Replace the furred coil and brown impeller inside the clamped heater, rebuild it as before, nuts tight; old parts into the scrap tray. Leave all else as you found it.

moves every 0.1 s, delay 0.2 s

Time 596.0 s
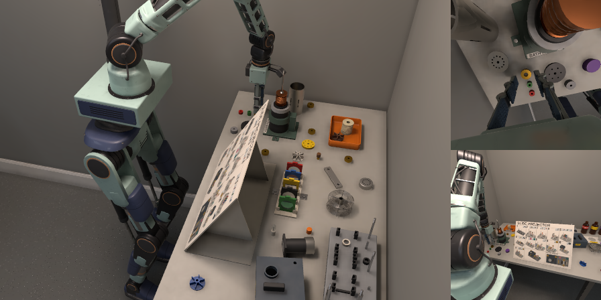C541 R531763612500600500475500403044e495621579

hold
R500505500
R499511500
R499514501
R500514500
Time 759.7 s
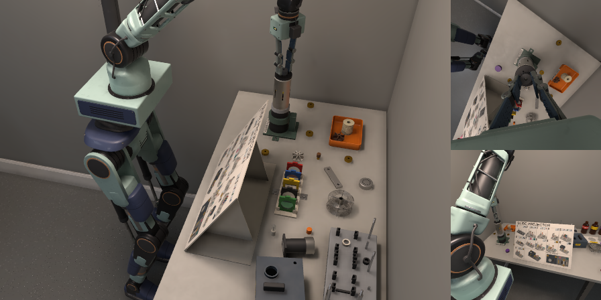C541 R548710592500600500591500542027e482612542

R499500500500554501500
R499500500500554501500
R499500500501554501500
R499500500501555501500e497494513
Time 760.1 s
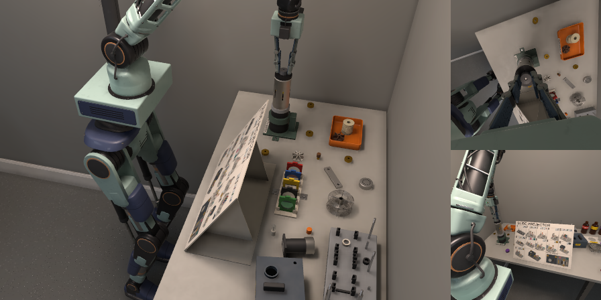C541 R548710592501600500592499462027e479607549

R499501500501555501500
R499501500501554501500
R499501500501554501500
R499501500501554501500
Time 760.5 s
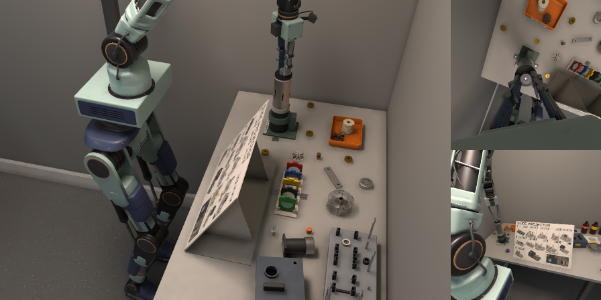C541 R548710592501600499524499403027e476603558

R499501500501555501500
R499501500501555501500e498498509
R499501500501555501500
R499501500501555500500
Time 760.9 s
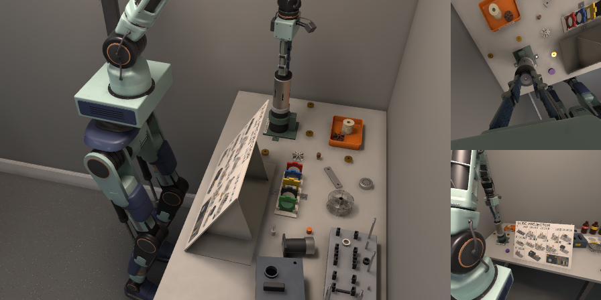C541 R548710592500600499444499417027e475602564

R499501500501555500500
R499501500501554500500
R499501500501555500500
R499501500500555500500
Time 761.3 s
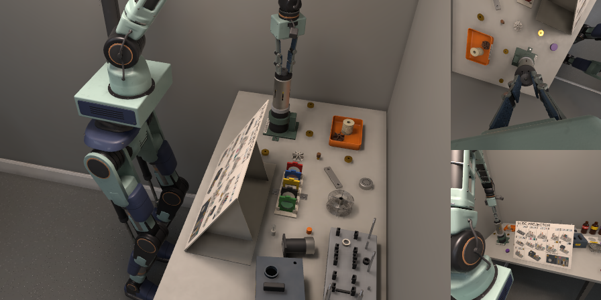C541 R548710592500600500403500475027e474601568

R499501500500555500500
R499501500500555500500e498499508
R500501500500542500500
R500501500500521500500
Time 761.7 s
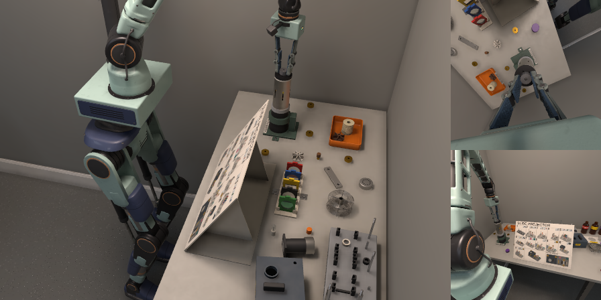C541 R548710592500600500416500554027e473600573

hold
hold
R500500500500499500514
R500500500500496500500
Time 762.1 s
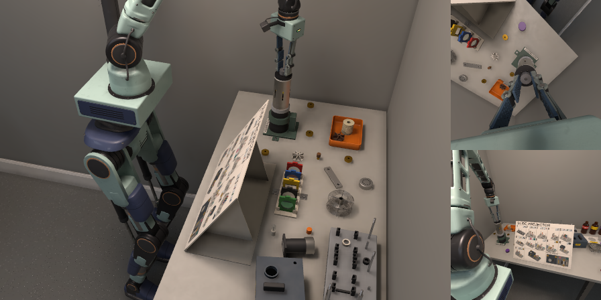C541 R548710592500600500435500576027e472600575

R500500500500477500500
R500499500500456500500
R500499499499447500500
R500500500500445500500
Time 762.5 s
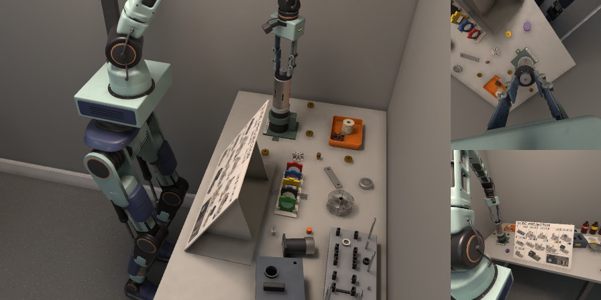C541 R548710592500600500419500559041e472600574

R500500500500445500500
R501500500500446500500
R500500500500445500500
R500500500500445500500e503503485
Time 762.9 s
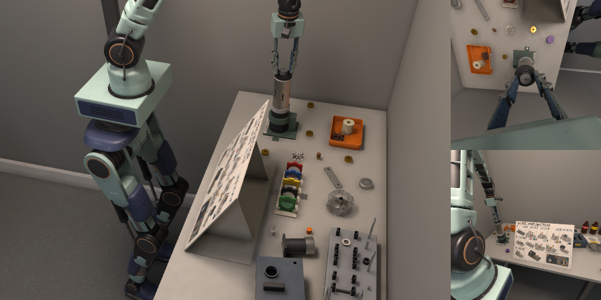C541 R548710592500600500405500469041e474601569

R500500500500446499500
R500500500500446499500
R500500501500446500500
R500501500500445500500
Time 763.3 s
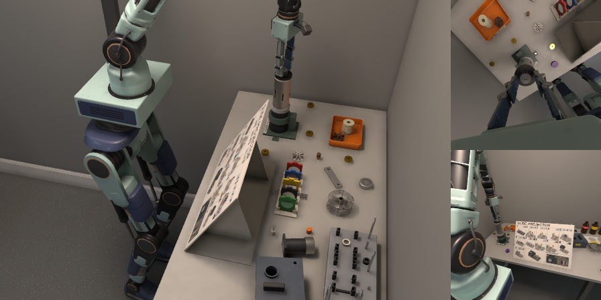C541 R548710592500600500449500414041e475602564

R500501500500446500500
R500500500499446500500e505506484
R500500500499446499500
R500500500500447500500
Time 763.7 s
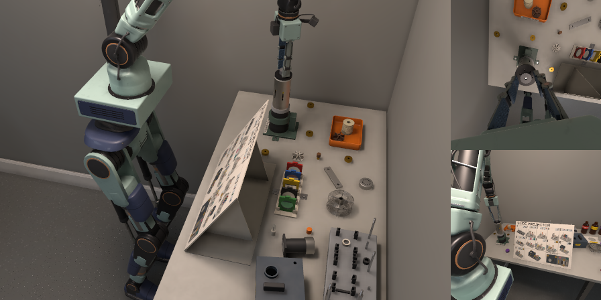C541 R548710592500600500531500405041e476603559

R500500500500446500500
R500500500500446500500
R500500500500446500500e506510482
R500500500500445499500
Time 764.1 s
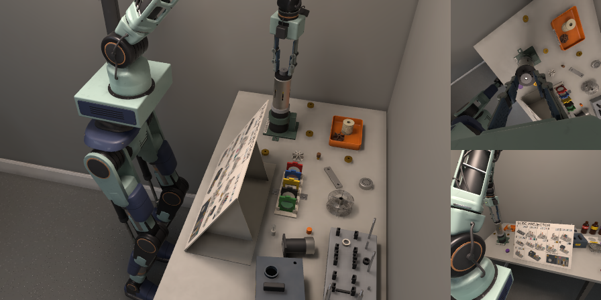C541 R548710592500600500591500458041e478606552

R500500500500445499500
R500500500500446500500
R500500500499445500500e509515482
R500501500500445499500
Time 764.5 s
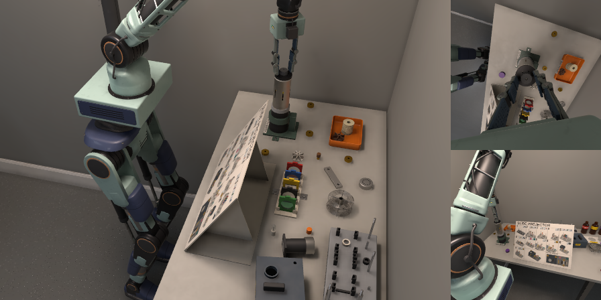C541 R548710592500600500588500547041e481612543

R500501500500445499500
R500500500500445500500
R500500501500445500500
R500501500500450499500e507517486
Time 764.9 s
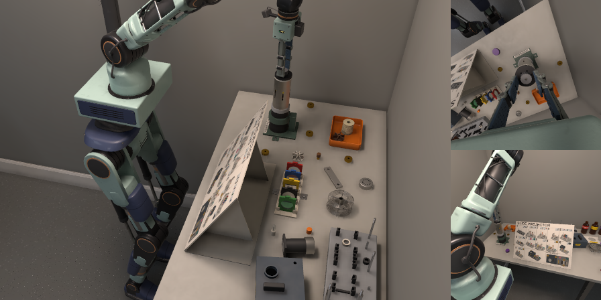C541 R548710592500600500533500594041e484617537

R500500500500468499500
R500500500
hold
R500500500500500500500
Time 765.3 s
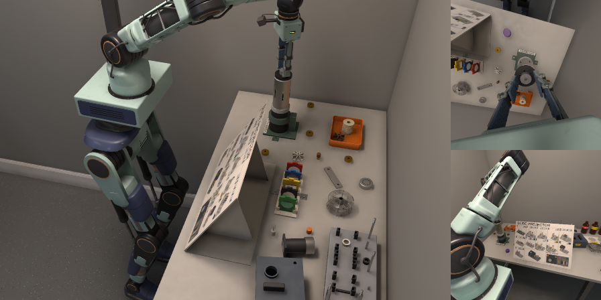C541 R548710592500600500475500597041e487623531

R500500500
R500500500500500500460
hold
hold
hold
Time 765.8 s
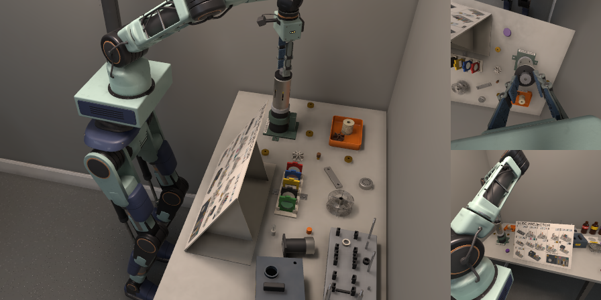C541 R548710592500600500475500597036e487623531

hold
hold
R500500501500504500500
R500500501500523501500
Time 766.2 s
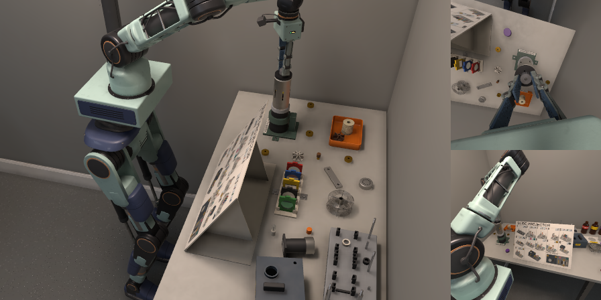C541 R548710592500600500475500597027e487623531

R500500501500544501500
R500500501500552501500
R500500500500554500500e493486513
R500500500500555500500
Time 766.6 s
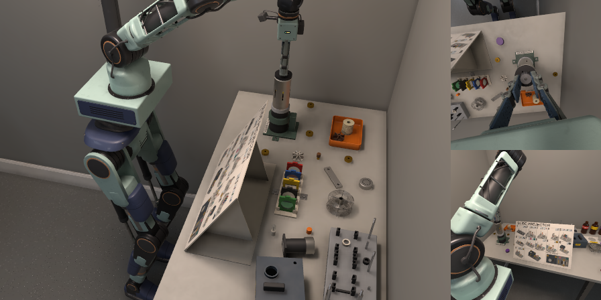C541 R548710592500600500519500598027e485620534

R500500500500555501500
R500500500500555501500
R500500500500554501500
R500500500500555501500
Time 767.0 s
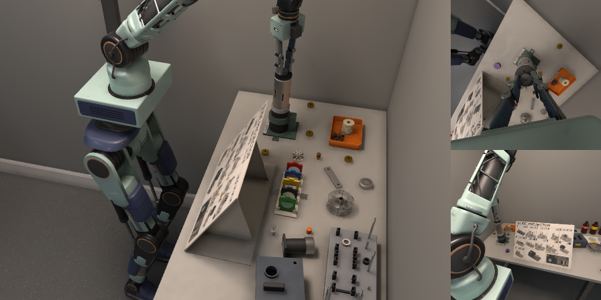C541 R548710592500600500590500543027e481612543

R499500500500554501500e495491515
R499501500500554501500
R499501500500555501500
R499501500500555501500
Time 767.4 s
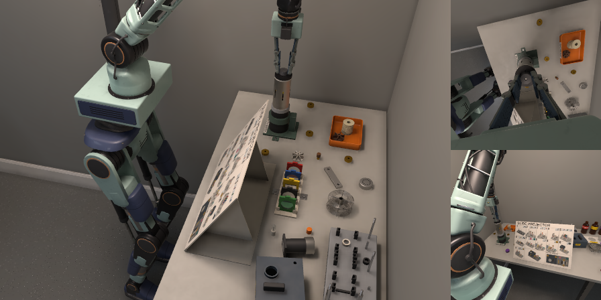C541 R548710592501600500596499472027e479608548

R499501500501554501500
R499501500501554501500e498496511
R499501500501553501500
R499501500501554501500
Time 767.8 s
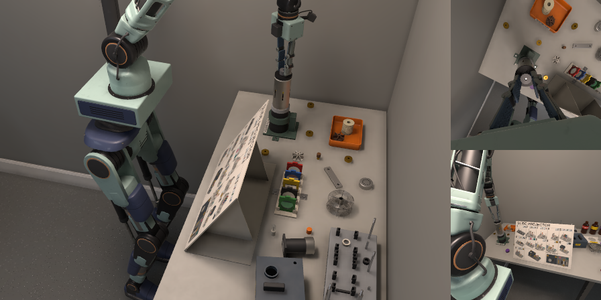C541 R548710592501600499543499410027e477604556

R499501500501556501500
R499501500502555501500
R499501500502554501500
R499501500501554500500
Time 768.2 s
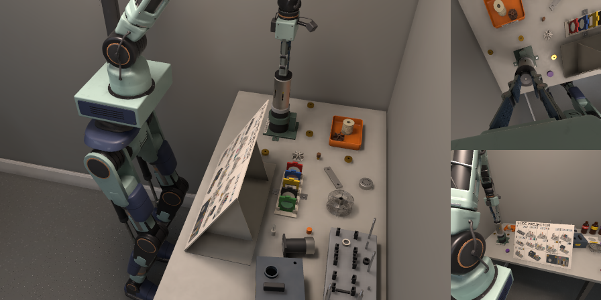C541 R548710592500600499463499407027e475602562

R499501500500554500500
R499501500500555500500e497498509
R499501500500554500500
R499501500500554500500
